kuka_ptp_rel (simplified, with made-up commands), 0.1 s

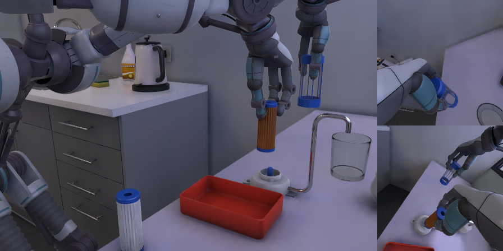R joints -34 142 67 84 128 -53 -28, 829 -100 201, 0 0 -100, 46 89 0, 28, tips 22 37 152, 31 87 154, 6 83 154. L joints 146 3 -127 44 104 -111 124, 914 129 257, 0 0 -100, 15 -99 0, 45, tips 21 -23 153, 30 -89 155, 5 -87 154. Torso joints 410. Camera 906 -807 367, -33 90 -28, 94 34 -2

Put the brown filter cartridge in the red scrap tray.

R: PTP_REL {A1 0.62, A2 -2.16, A3 -0.23, A4 1.47, A5 -0.14, A6 -0.58, A7 -0.54}
R: GRIP(13.0)
L: PTP_REL {A1 -0.07, A2 0.00, A3 -0.02, A4 -0.12, A5 -0.02, A6 0.03, A7 -0.10}
L: GRIP(29.9)
